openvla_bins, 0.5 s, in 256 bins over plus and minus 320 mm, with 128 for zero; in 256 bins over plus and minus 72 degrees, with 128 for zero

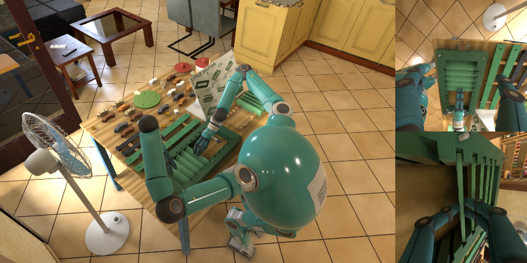R 2 115 1353, -50 86 11, -44 -14 -89, 8, tips 0 -12 145, 12 13 147, -12 13 146. L -158 120 1078, 7 62 78, -76 -48 45, 126, tips 0 75 145, 12 -74 147, -12 -74 147. Base. Camera 1122, 0 -67 -74

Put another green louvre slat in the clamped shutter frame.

146 100 129 132 131 125 25 128 127 128 128 129 128 128 129 128 128 128 128 128 128 128 255 128 128 128 128 128 128 128 128 128 128 128 128
